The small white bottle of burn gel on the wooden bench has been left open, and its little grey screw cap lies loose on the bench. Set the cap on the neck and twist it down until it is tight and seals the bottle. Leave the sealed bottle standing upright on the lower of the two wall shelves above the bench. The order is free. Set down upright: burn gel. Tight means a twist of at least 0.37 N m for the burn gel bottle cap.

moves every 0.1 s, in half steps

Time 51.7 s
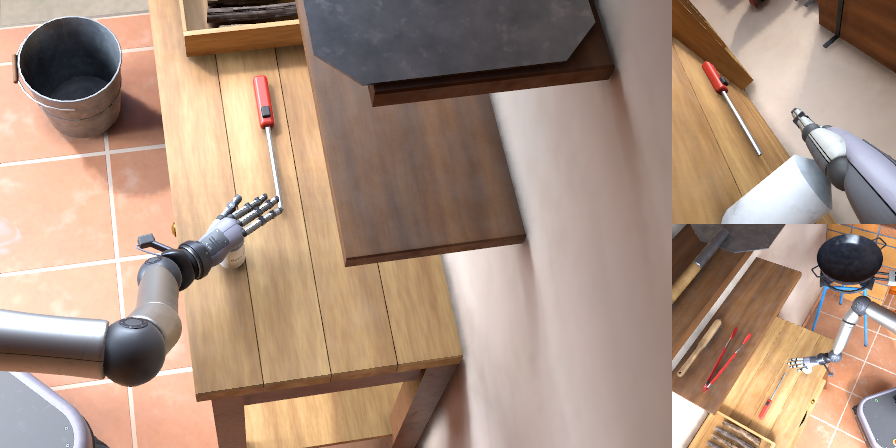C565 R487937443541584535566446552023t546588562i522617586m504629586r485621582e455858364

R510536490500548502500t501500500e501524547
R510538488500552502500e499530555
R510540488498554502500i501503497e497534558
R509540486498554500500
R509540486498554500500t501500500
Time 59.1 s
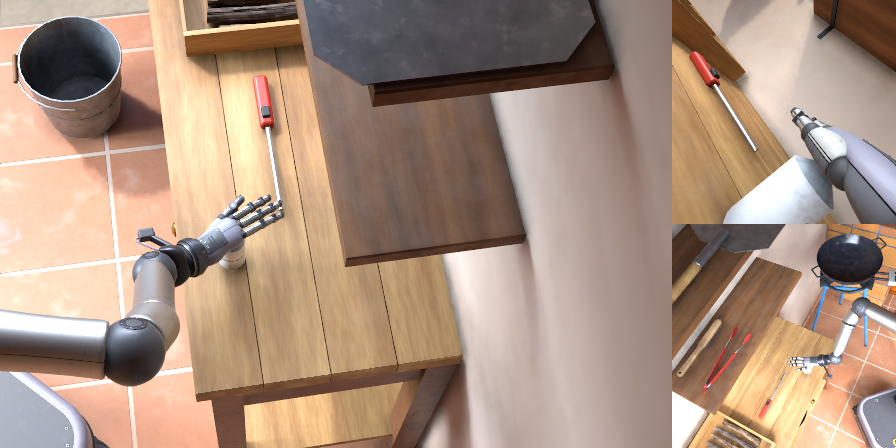C565 R487937443544584531571446546025t547587562i522621581m504629586r485621582e455860365

R510540488500554502500
R509542486500556500500
R509542486498556500500
R509542484498556500500e492538561
R509542484500556500500e489542559
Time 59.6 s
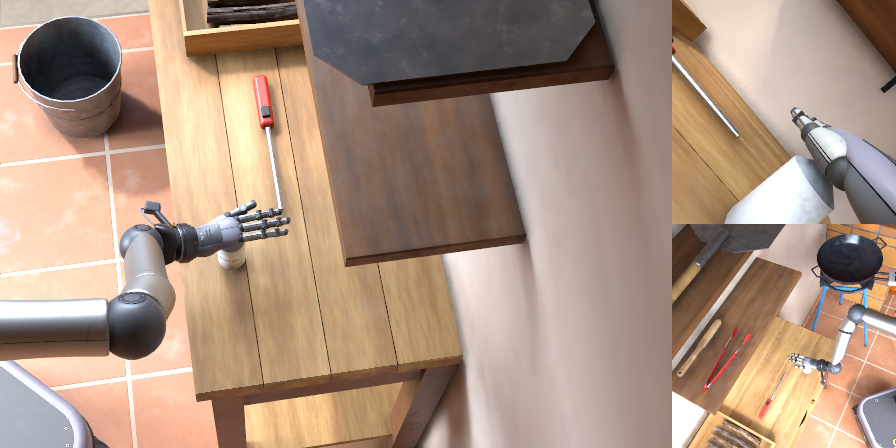C565 R489938441551585514583447518025t547587562i522621581m504629586r485621582e454863375

R507542484500556500500e487542558
R507542482500556498500e485542558
R507546482500556498500
R506548480500558498500
R504548481498558498500
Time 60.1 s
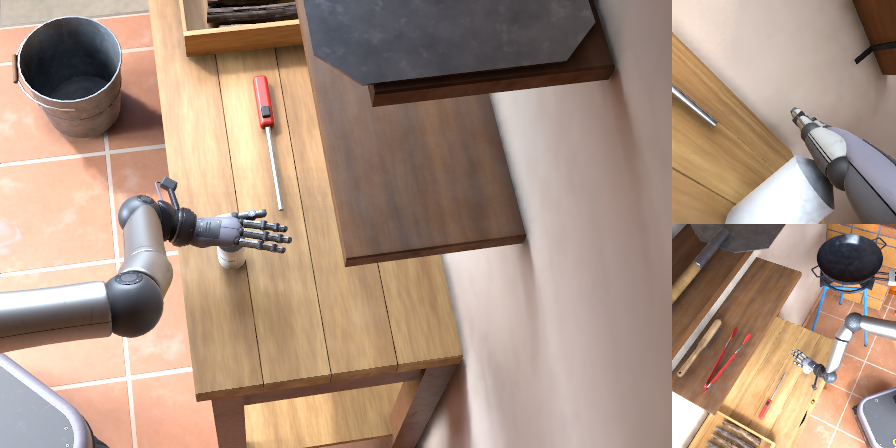C565 R490938438553585496584447486025t547587562i522621581m504629586r485621582e452867385

R502548481498556498500
R503546483498556498500
R501542484498554498500
R507506505500492500500
hold
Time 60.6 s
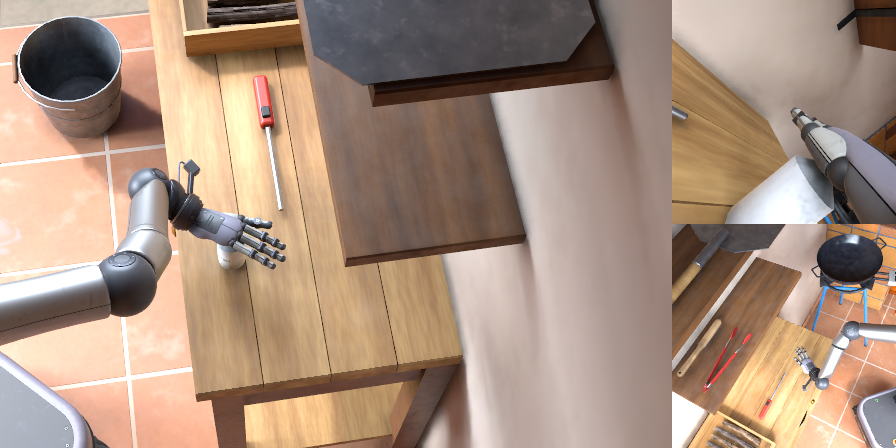C565 R490938436547586480577449462025t547587562i522621581m504629586r485621582e450870392

hold
hold
hold
hold
hold
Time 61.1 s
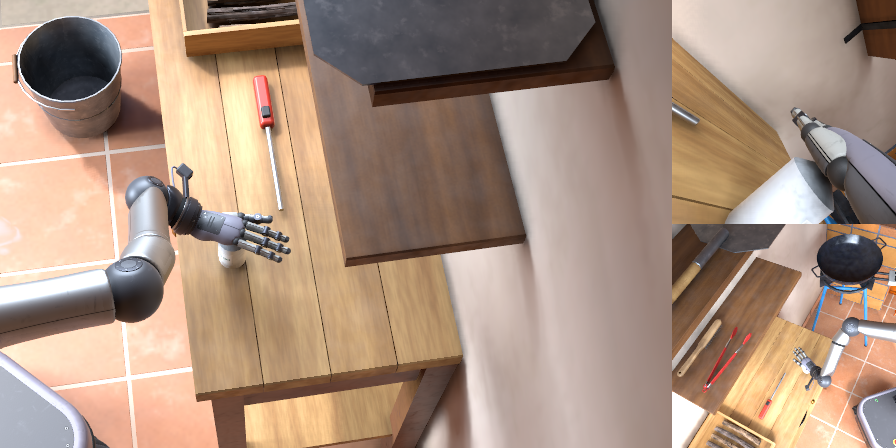C565 R491937437550585486580448471025t547587562i522621581m504629586r485621582e451868389

hold
R500504500
R500498500
R500488500
R500480500
R500470500
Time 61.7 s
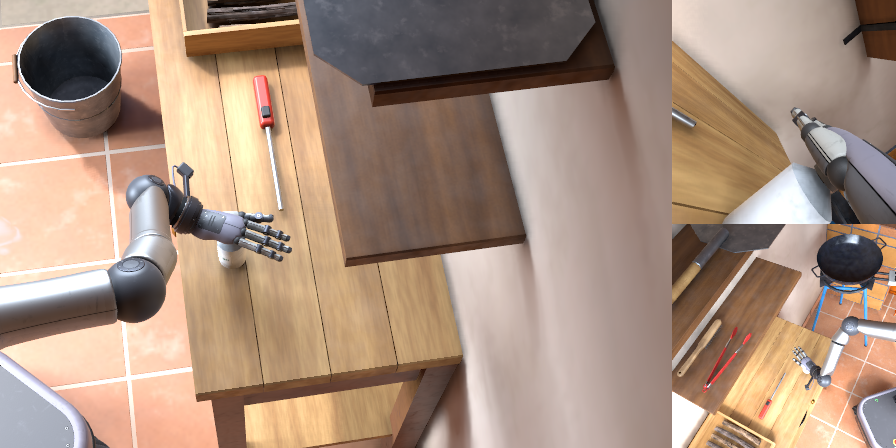C565 R491936437550585486580448471025t547587562i522621581m504629586r485621582e451867389

R498462500
R496460499506502499500
R498456498514504499500e509482472
R495448497526508499500e509486465
R495440495534512497500
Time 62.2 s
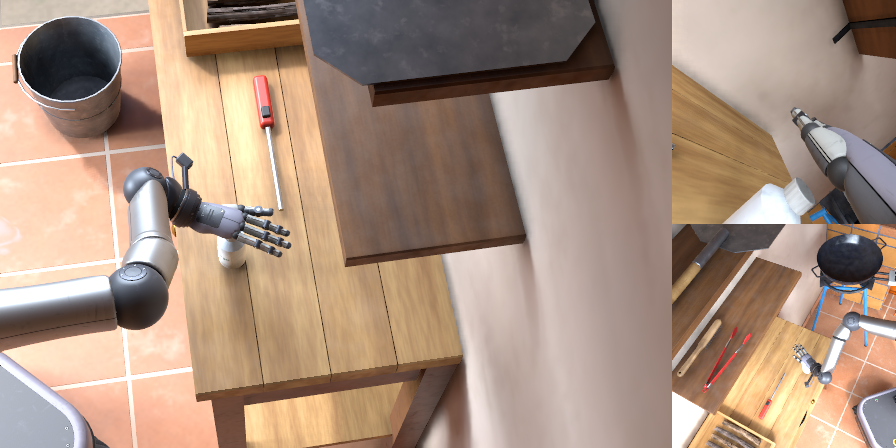C565 R491927437550586492579451465025t547587562i522621581m504629586r485621582e453863385

R488440492540514496500
R482448489544514495500
R475460487544514495500
R468470484544514495500
R464480481544514495500
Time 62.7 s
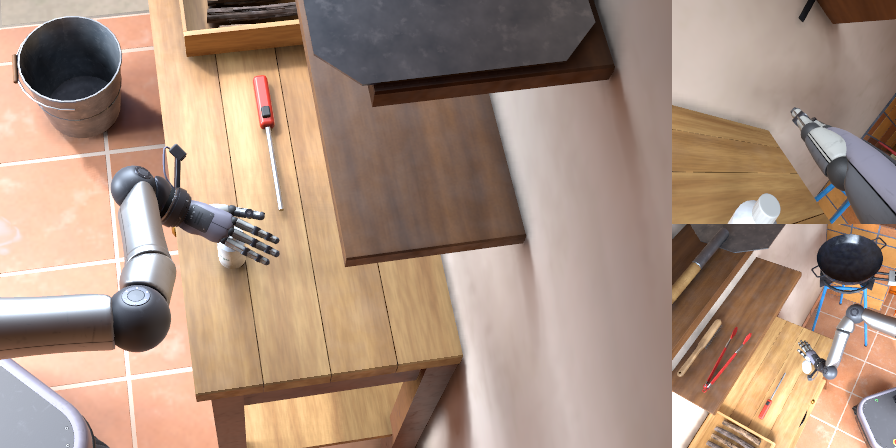C565 R487918435553584513574462444025t547587562i522621581m504629586r485621582e454860376

R459488480546514495500
R455498478546514495500
R453504477546514497500
R453506477544514497500
R451508477544514497500
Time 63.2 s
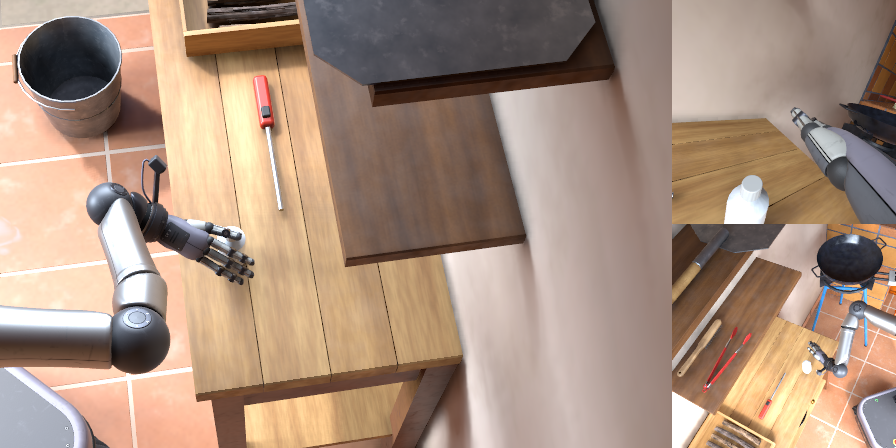C565 R479918432557575533567481428025t547587562i522621581m504629586r485621582e455862369

R453508477542514496500
R455508478540514496500
R464506483532512498500
R471504487524508497500
R482502493516504499500
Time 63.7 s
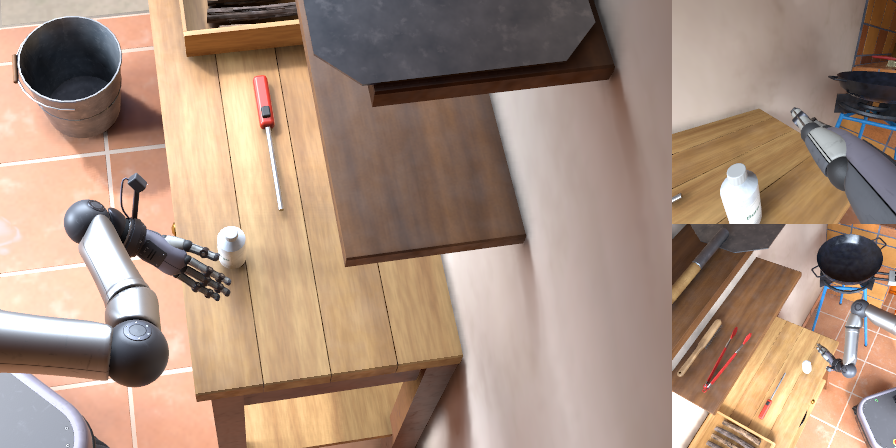C565 R472919428561565545561497421025t547587562i522621581m504629586r485621582e454864365

hold
hold
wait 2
Ri500499501m500501498
Rt509494504i499496505m500499500
Rt519473517i498488512m500490508r501496505
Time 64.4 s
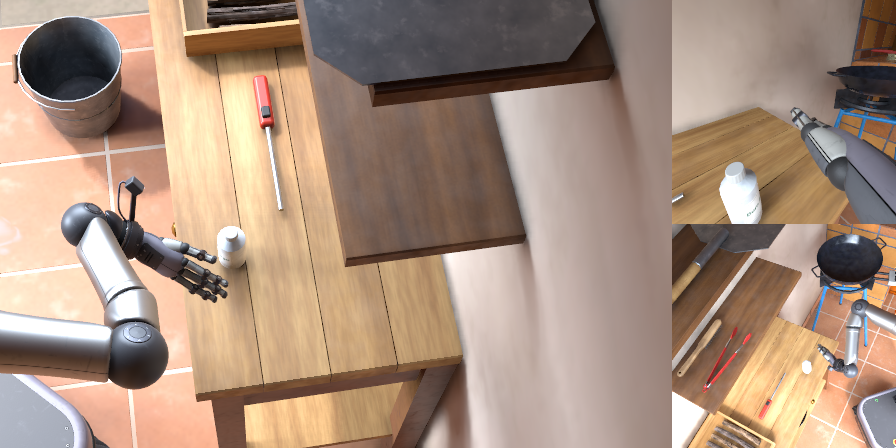C565 R471919428562564546560499420025t548586563i522620582m504628587r485621582e454864364

Rt512447532i496476519m500479514r503486512
Rt484427539i496474518m500466516r504480515
Rt452424527i497482511r504475515
Rt456448513i499488506r502482509
Rt468471500m500492501r501488505
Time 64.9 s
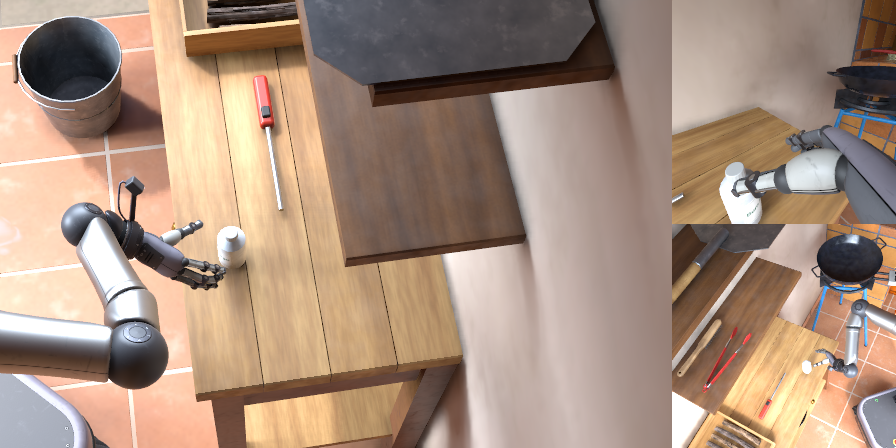C565 R471919428562564546560499420079t527501606i518592603m504594605r489596600e454864364

Rt488488497i500497501
R498502502t493503499i500495501m500493500r500493501
R506516509500502500500t496507500i500492501m500488500r500488500
R515532515t498508501i500492501m500494500
R527546523500504500500i500494500m500494500r500496500
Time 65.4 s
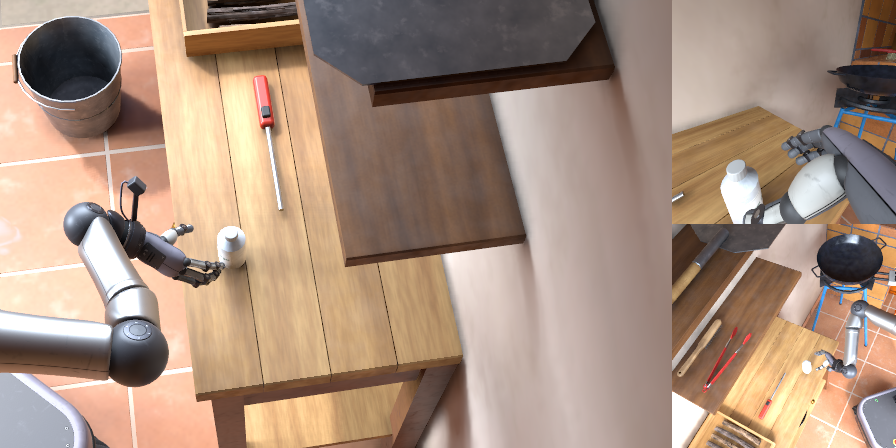C565 R472921429562564546560499420071t513498604i518582605m504582605r490581602e454865366

R533554530t500505500i500498500m500499500r500498500e498526531
R537554531500502502500t500509501i500497501m500498501
R537550531t499500500i500499500m500498500
R534542528t500498500
R529534523
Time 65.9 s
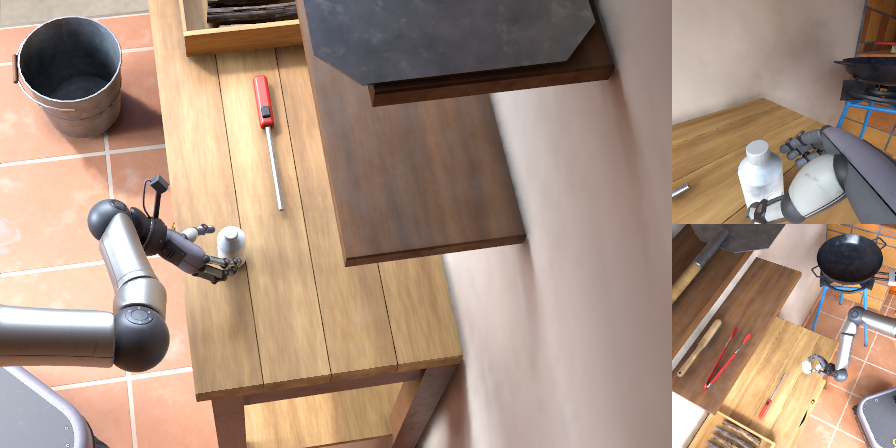C565 R479932435562564545559500419064t512502605i518578605m504579605r490579602e454869372

R519522514
hold
R503502504
hold
hold
Rt500504500i500495500m500496500r500496500
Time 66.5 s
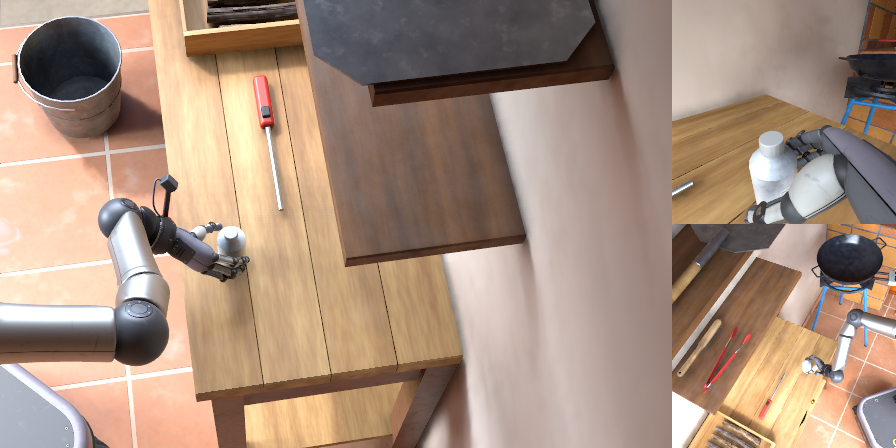C565 R482935437562564545559500419065t513501605i518578605m504579605r490579602e453870374

Rm500495500r500495500
Rt500504500i500495500m500495500r500495500
Rt500504500i500495500m500495500r500495500
Rt500504500i500495500m500495500r500495500
Rt500504500i500495500m499495500r500495500
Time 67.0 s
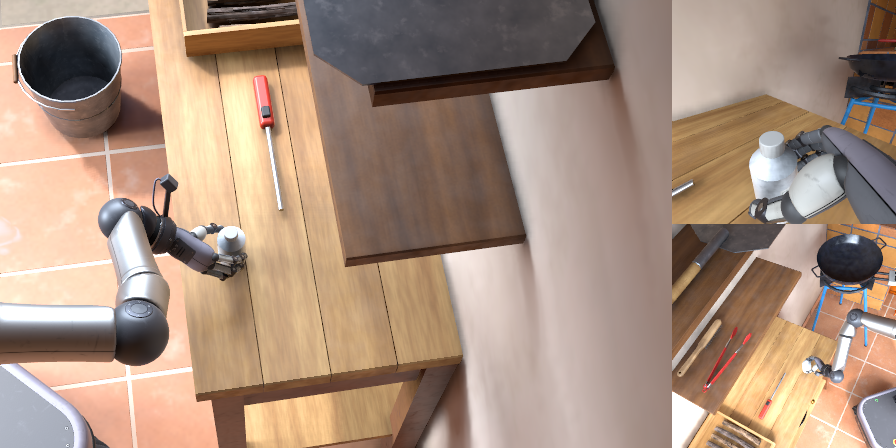C565 R482935437562564545559500419051t513507605i518570605m504571605r490571602e453870374

Rt500504500i500495500m499495500r500495500
Rt500504500i500495500m500495500r500495500
Rt500504500i500495500m500495500r500495500
Rt500499500i501500500m500495500r500495500
Rt500499500i500501500m500495500r500495500
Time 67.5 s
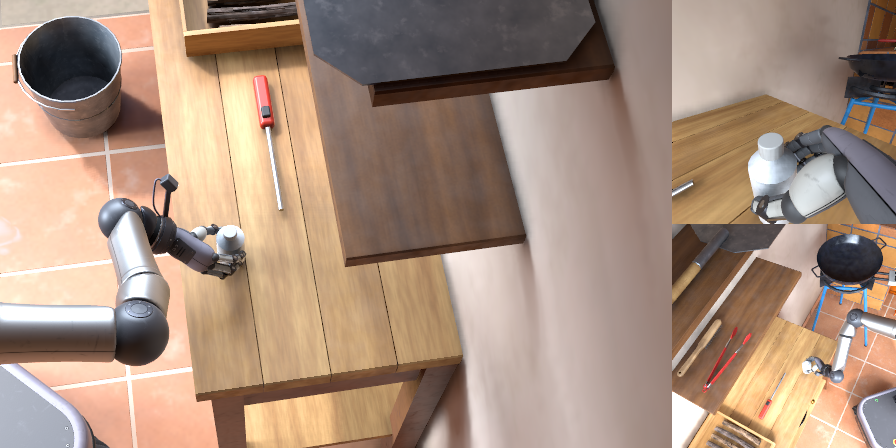C565 R482935437562564545559500419044t513508605i518566605m503565605r490564602e453870374

Rt500506500i500497500m500499500r500496500
Rt501515498i499493499m500499499
Rt501521497i500490499m500498499
Rt501518498m500496499
Rt500517497i500488498m500493499r500497499
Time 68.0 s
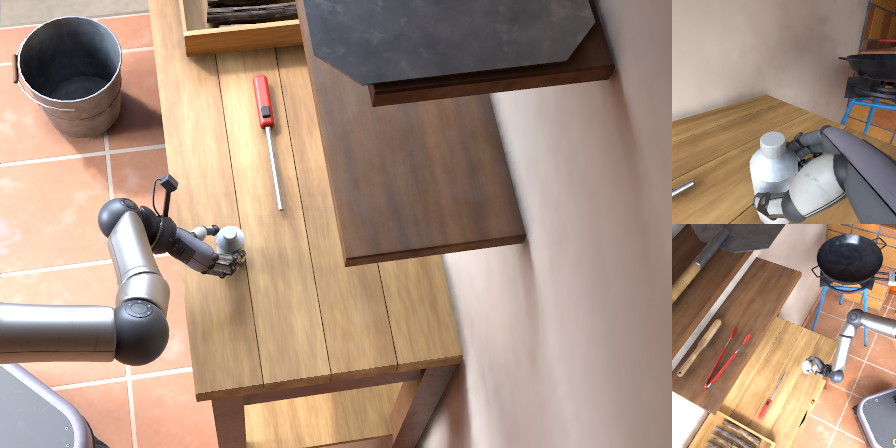C565 R482935437562564545559500419040t513512605i518565605m503565605r490562602e453870374

hold
hold
R501476494t500517497r500498500
R506450489
R513414481
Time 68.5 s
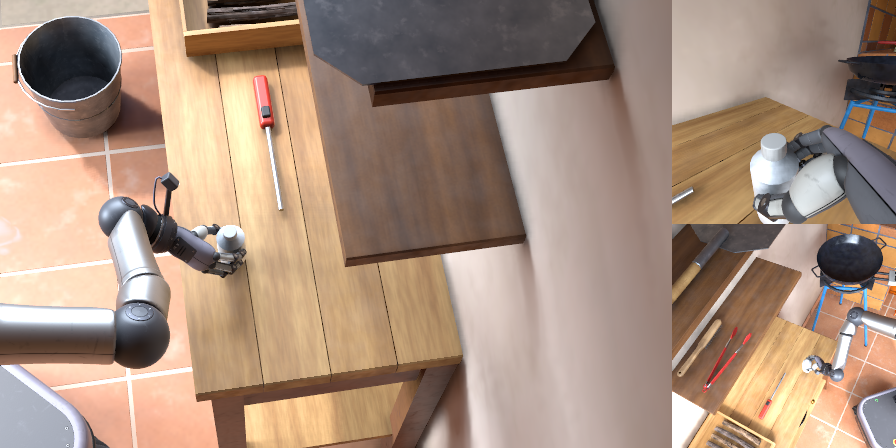C565 R483931436562565545559500419040t512512604i518564605m503564605r489561602e454869373

R515386474
R516368470
R518360468
R518358468
R518356468
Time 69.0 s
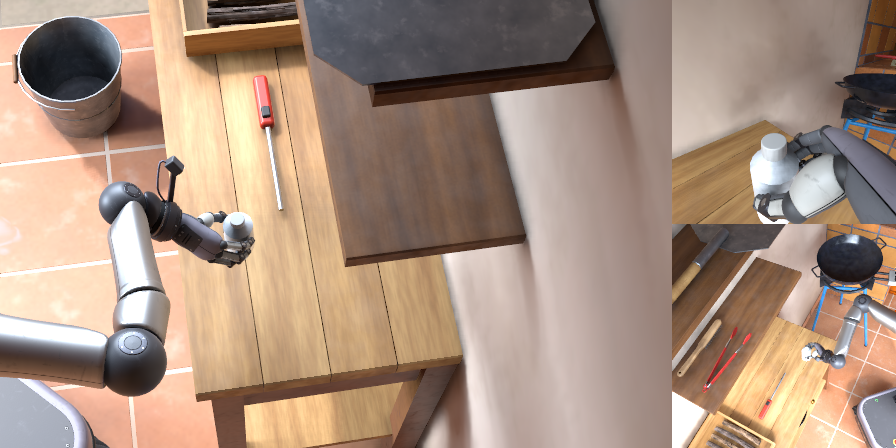C565 R487905430562565545559500419040t512512604i518564605m503564605r489561602e454859360

R518356470
R516356470
R515356473
R513354475e490478471
R514354477e492480481
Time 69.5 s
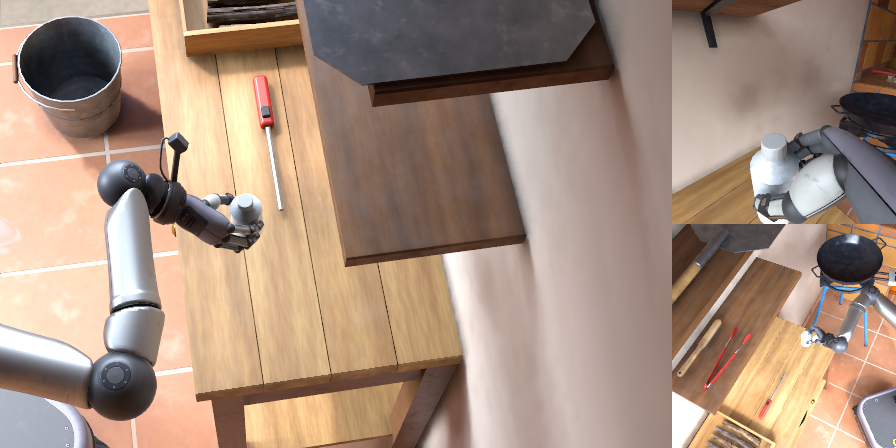C565 R490876424562565545559500419040t512512604i518564605m503564605r489561602e452852350

R514354477
R514354477t502518497i499490498r500497499
R512354477
R512354479
R510354480
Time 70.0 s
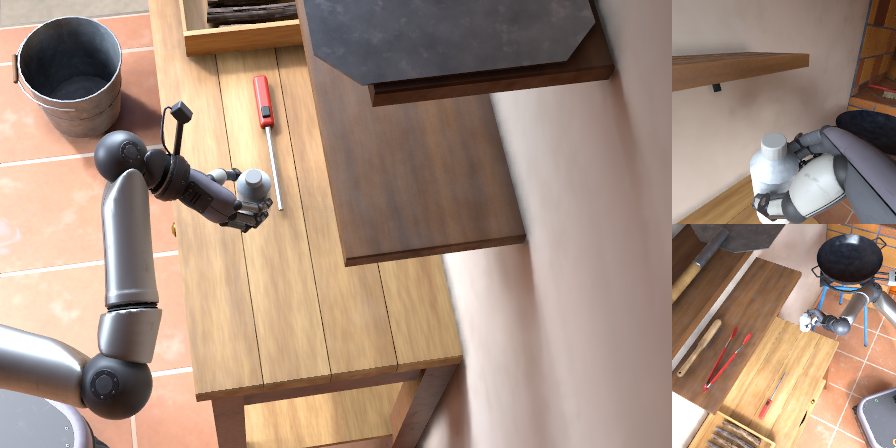C565 R494848420562565545559500419040t513512604i518564605m503564605r489560602e451847349

R511354482500502498500
R511354484
R510354488e494440532
R511352492e489430537
R516352497e484422542
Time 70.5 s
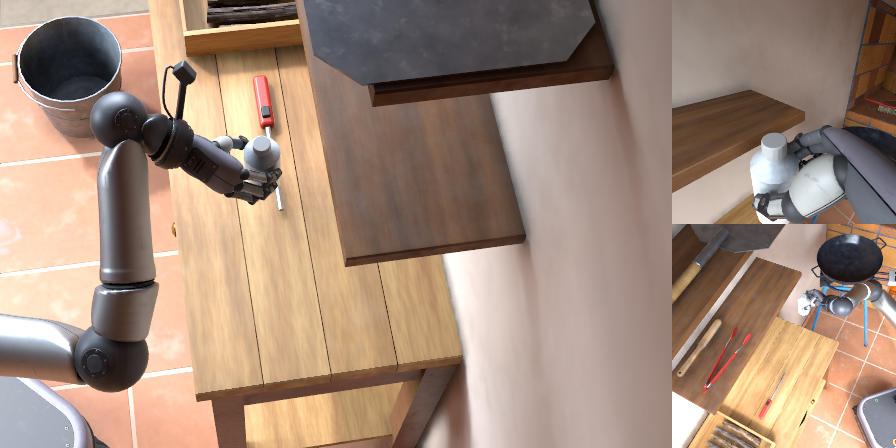C565 R497819417562565544558500419040t513512604i518564605m503564605r489560602e450836355

R525358501
R550386506
R574418512
R582454512
R571478510
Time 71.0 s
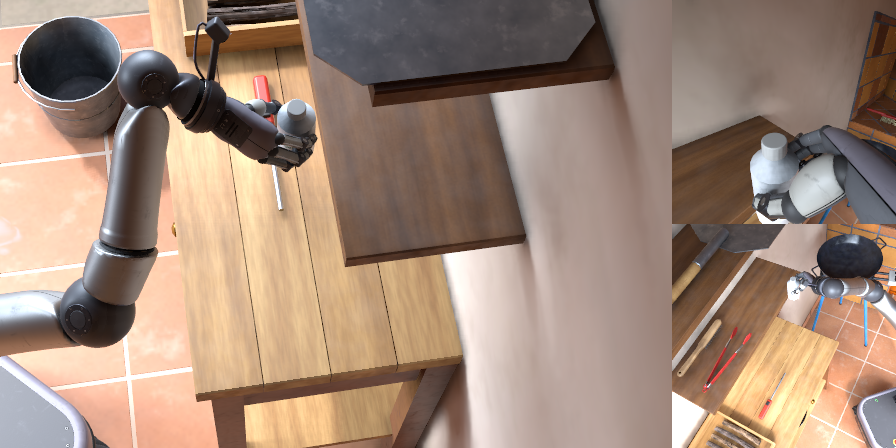C565 R509801419562565544558500419040t513512604i518564605m503564605r489560602e447824365

R544494507t500518497m501494498r501498500
R521498504
hold
hold
hold
hold
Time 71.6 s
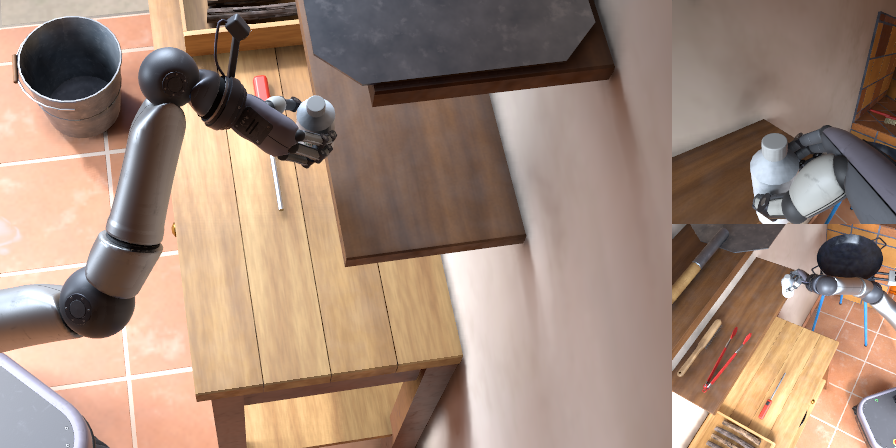C565 R513801419562564544558500419040t513512604i518564605m503564605r490561602e447823368

R517500503
R536502505498500502500
R559504509497500505500
R574506512
R580508512497500505500
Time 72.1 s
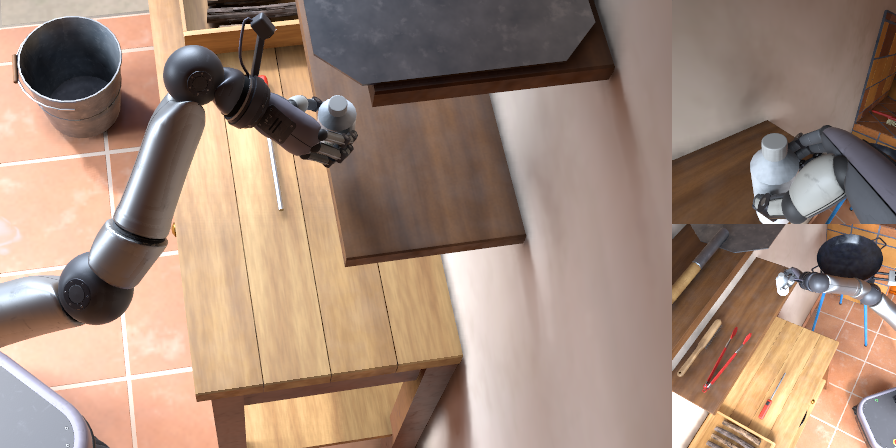C565 R521802420561566544558500419039t513512604i518564605m503564605r490561602e446821373

R578510513
R561522510496500503500
R542532506
R523534504
R510530498500500500500
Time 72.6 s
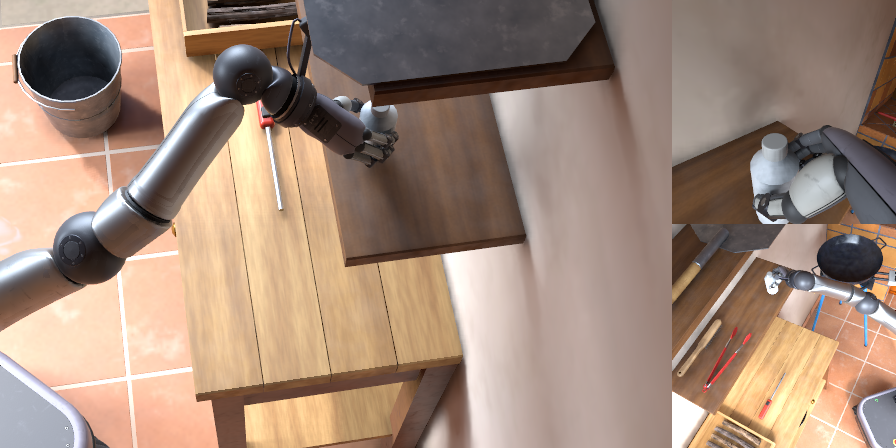C565 R533806422560568542558500419039t513512604i518564605m503564605r490561602e444821384

R502524498
R496518499
hold
R496506501
hold
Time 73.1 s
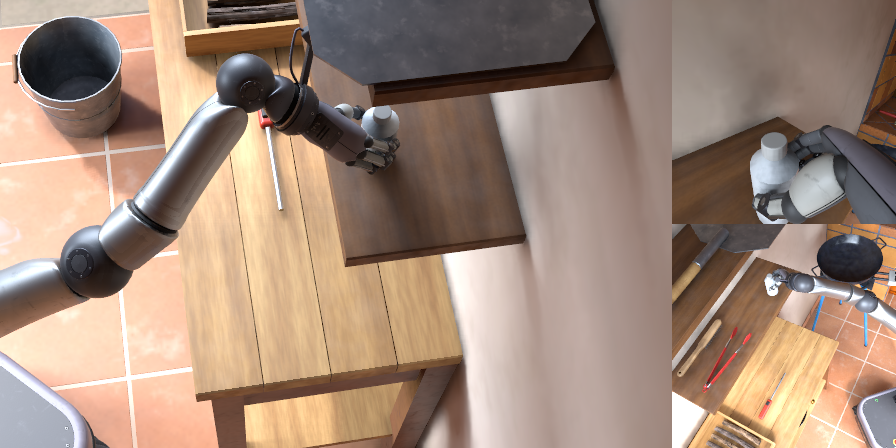C565 R534810422560568543558500419039t513512604i518564605m504564605r490561602e446823381

hold
R498502500
R500500500t499514498i499493499m500496499
Rt500505500i500498500m500499500r500499500
Rt500499500i500501500m500501500r500501500
Rt500498500i500502500m500502500r500503500
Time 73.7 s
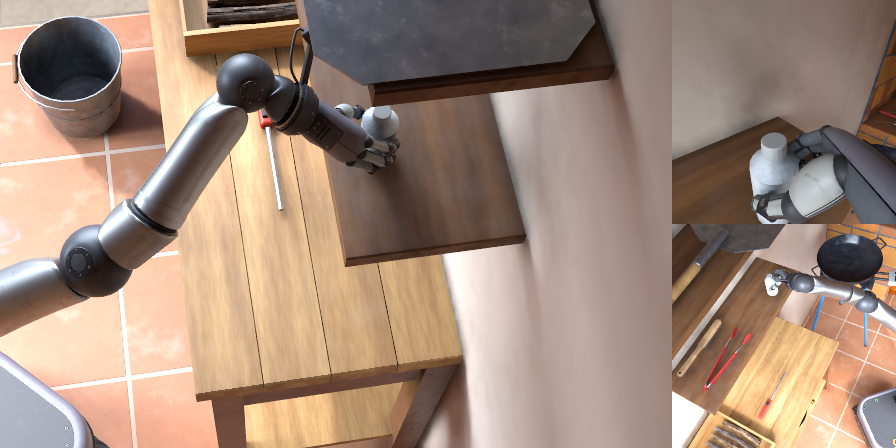C565 R534810422560568543558500419042t514510605i518565605m504565605r490561602e446823381

Rt500497500i500503500m500503500r500504500
Rt500497500i500504500m500505500r500505500
R496498501t499491499i500511500m500510500r500514500
Rt499493500m500509500
Rt499496500m500507500
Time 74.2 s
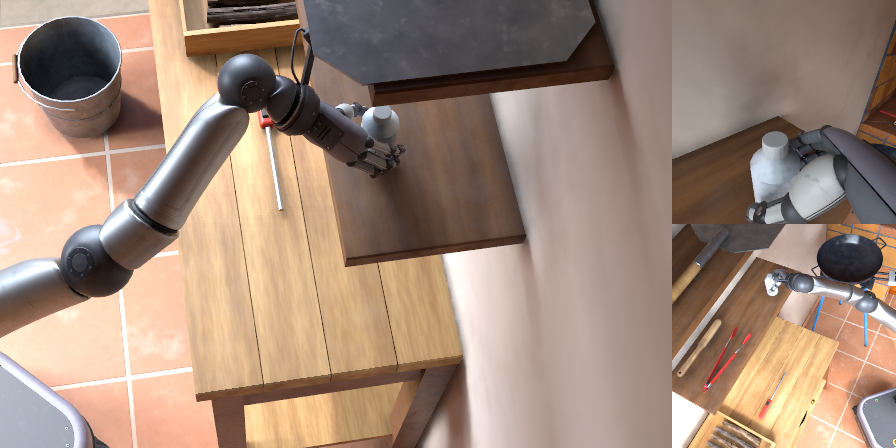C565 R534810422559568543558500419061t513502604i518575605m503575605r490575602e446823381

hold
R496496499t500498500i500504500m500505500r500504500
R486484493t500492500i500507501m500510501r500509500
R472470483
R453452471t500494500i500506500m500506500r500506500
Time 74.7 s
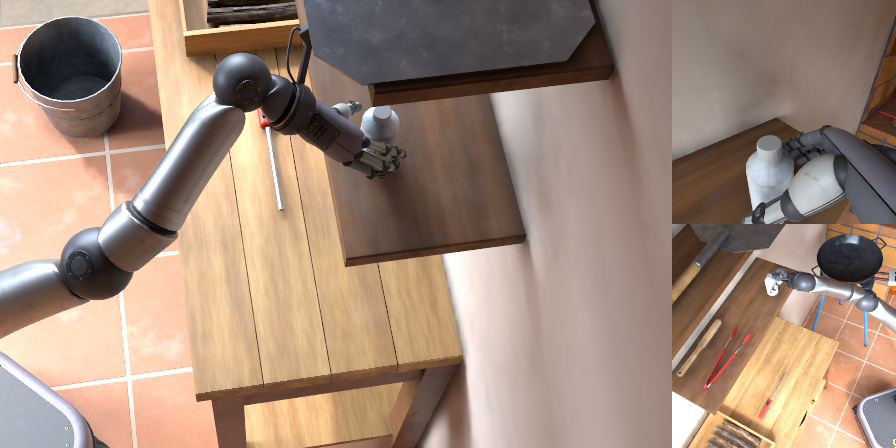C565 R532808421559568543558500419078t512494605i518584606m503585606r490584602e446822380

R437438462
R418434459
R404440460
R398454468e499500445
R399468473e501506453
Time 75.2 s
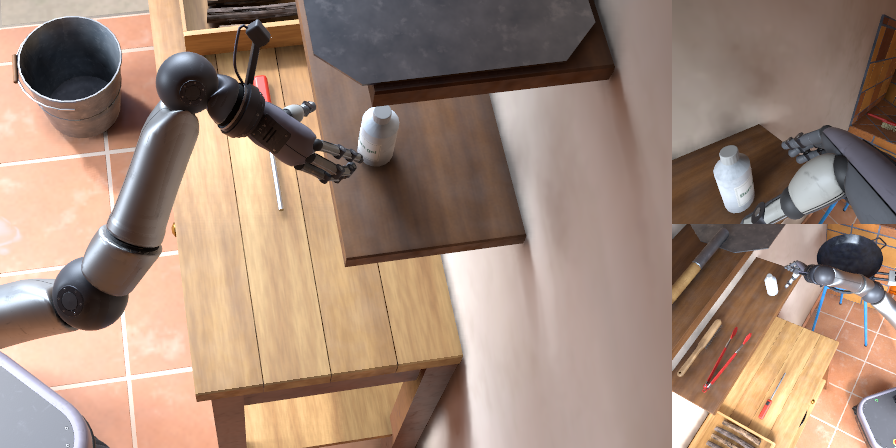C565 R516797413560568543558500419080t512493604i518586605m503586605r490586602e445820370

R415480482
R434488489
R458492494
hold
hold
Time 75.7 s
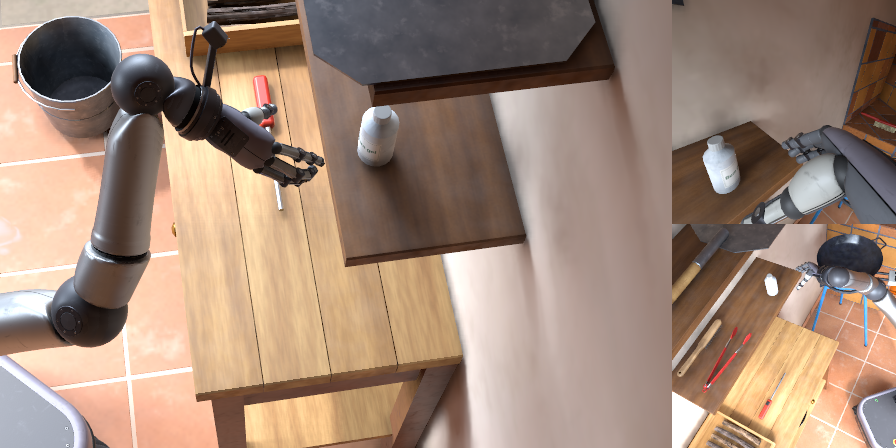C565 R506795411560568543558500419080t512493604i518586605m503586605r490586602e445821365

hold
hold
hold
hold
hold
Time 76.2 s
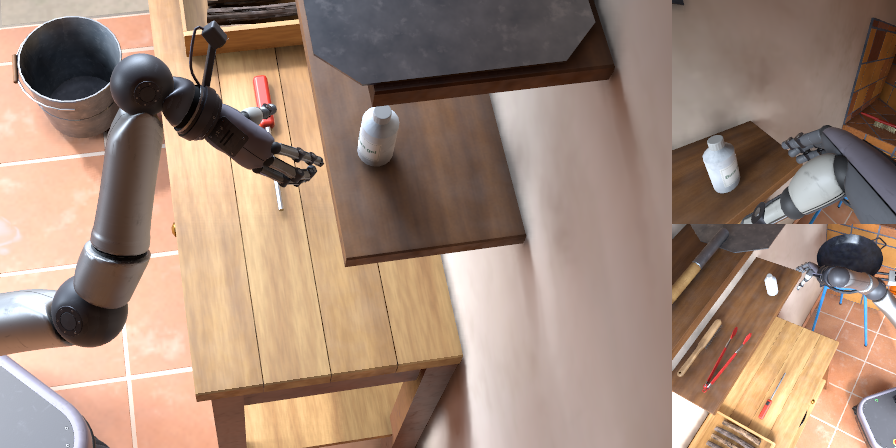C565 R505795411559568543558500419080t512493604i518586605m503586605r490586602e445821364

R496498503
hold
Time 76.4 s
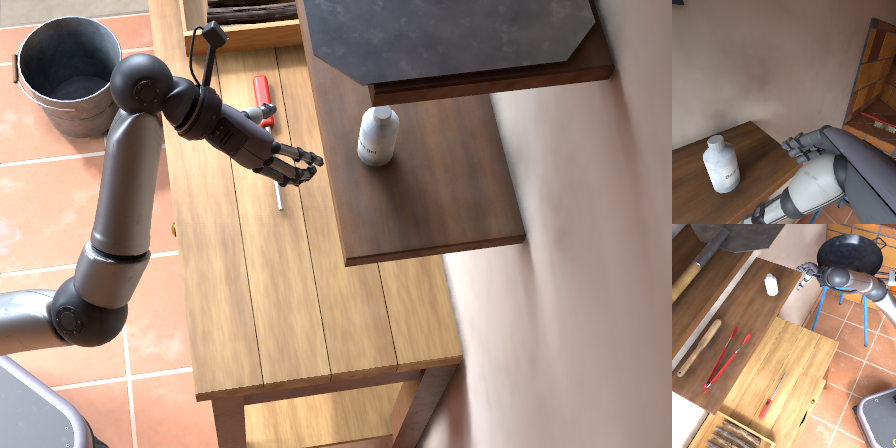C565 R505795411559568543558500419080t512493604i518586605m503586605r490586602e445821365

hold
hold
hold
hold
hold
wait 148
done
